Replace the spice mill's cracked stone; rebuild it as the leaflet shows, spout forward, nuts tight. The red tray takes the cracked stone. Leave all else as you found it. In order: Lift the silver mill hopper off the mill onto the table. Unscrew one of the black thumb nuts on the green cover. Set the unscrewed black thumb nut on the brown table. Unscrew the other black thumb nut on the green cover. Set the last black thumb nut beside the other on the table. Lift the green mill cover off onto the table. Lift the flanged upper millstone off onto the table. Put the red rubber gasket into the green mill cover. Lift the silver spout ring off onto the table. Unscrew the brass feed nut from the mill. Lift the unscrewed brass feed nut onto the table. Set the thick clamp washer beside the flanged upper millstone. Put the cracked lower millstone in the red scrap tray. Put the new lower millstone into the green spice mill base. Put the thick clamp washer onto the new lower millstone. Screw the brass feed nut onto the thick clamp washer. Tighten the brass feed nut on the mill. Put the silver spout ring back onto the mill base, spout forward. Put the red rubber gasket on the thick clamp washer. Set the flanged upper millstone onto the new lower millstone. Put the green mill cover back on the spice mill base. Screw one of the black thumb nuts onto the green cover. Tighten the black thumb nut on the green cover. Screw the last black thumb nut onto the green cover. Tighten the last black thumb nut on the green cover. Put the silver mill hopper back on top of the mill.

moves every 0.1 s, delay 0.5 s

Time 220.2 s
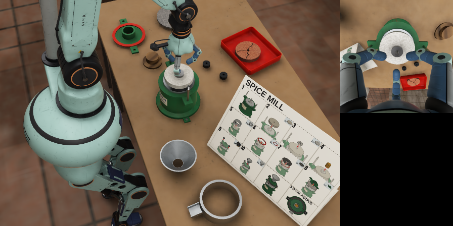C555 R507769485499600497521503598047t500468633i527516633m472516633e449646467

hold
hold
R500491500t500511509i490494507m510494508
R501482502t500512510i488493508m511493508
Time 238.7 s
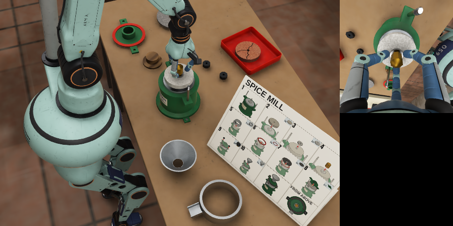C555 R506774486500600500401500488036t500474646i522513647m477513646e452646468

R500500500500502500500t500505500i495497500m504498500
R500500500500502500500t500504498i495497498m503498498
R500500500500502500500t500511495i487492493m512493493
R500500500500505500500t500518491i479488487m520488488
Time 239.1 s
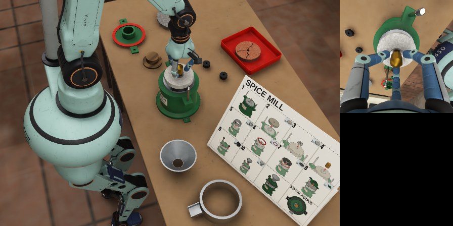C555 R506774486500600500401500486031t500477647i520512647m479512646e451646468

R500500500500521500500t500514493i483490490m516490491
R501500500500538500500
R501500500500547500500
R501499500500550500500t500515493i481490489m518488490
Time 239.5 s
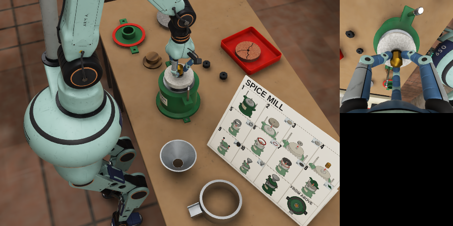C555 R506774486500600500401500489023t500481647i518510647m483510647e451646468

R501499500500552500500t500517492i478488487m520487488
R501500499500553500500t500518491i476487485m522485486
R501500499500552500500
R501499499500552500500
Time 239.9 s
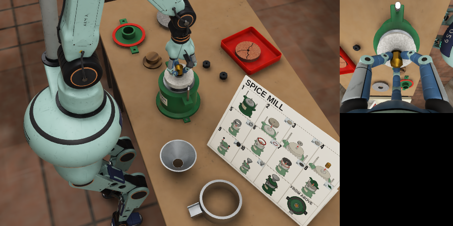C555 R506774486500600500404500529021t500482646i517510646m484510646e452646468

R501499499500552500500
R501500499500553500500
R501500499500552500500
R501499499500552500500
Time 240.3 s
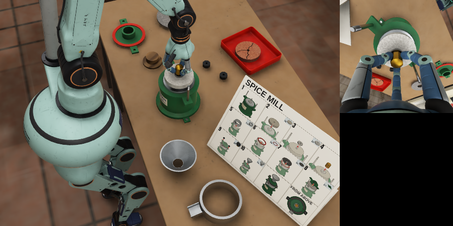C555 R506774485500600500454500589021t500483646i517510646m485510646e451646468

R501500498500553500500
R501500498500552500500m520484486
R501499498500552500500
R500500498500552500500
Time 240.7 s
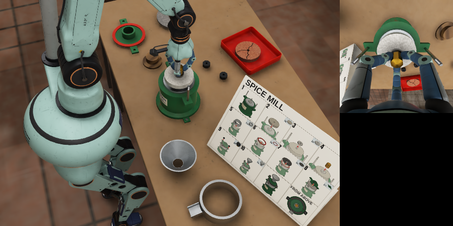C555 R506774485500600500530500595021t500483646i517510646m485510646e451646468

R500500498500552500500i474489484
R500499498500552500500
R500500499500552500500
R500500499500552500500
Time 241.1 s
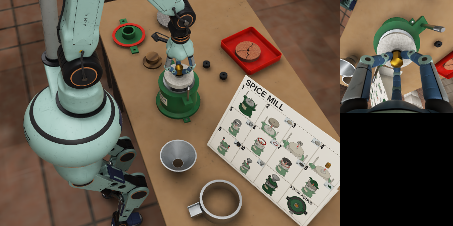C555 R506774485500600500589500545021t500483646i518509647m486510646e452646468

R499499498500551500500
R499499499500552500500
R499500499500552500500i475489485m519484486
R499500499500553500500
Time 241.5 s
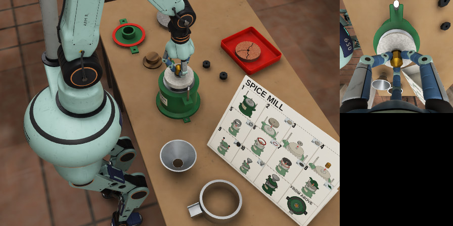C555 R506774485500600500595500468021t500482646i517509646m486510646e452646468

R499499499500553500500
R499499500500552500500
R499500500500552500500
R500500500500552501500
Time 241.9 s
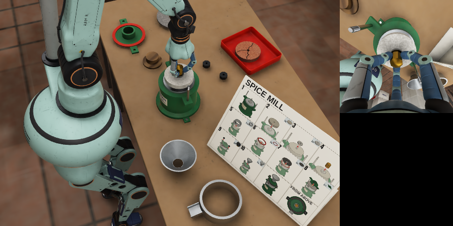C555 R506774485500600500544500410021t500482646i517509646m485509646e452646468

R500499500499552501500
R500499500499549500500
R500500500500530500500
R500499500500511500500
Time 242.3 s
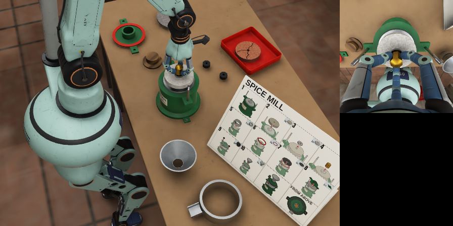C555 R506774486500600501467501406021t500482646i516510646m485509646e451646468

Rt500519490i477487486
hold
hold
hold
